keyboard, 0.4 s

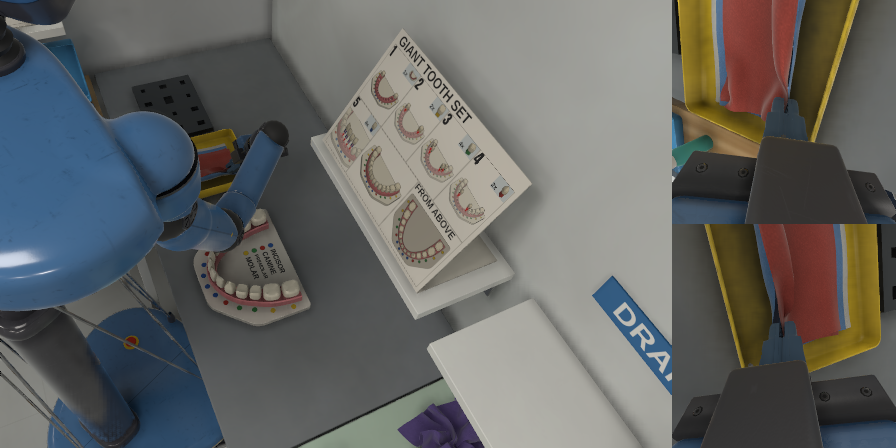R -163 1211 1035, -52 83 21, -39 -44 81, 4. L -337 1210 938, 0 87 48, 39 45 -80, 3. Base. Camera 1252, 9 81 58, 99 -10 0

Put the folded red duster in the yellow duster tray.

R> s1 z18 L> a1 f1 z12
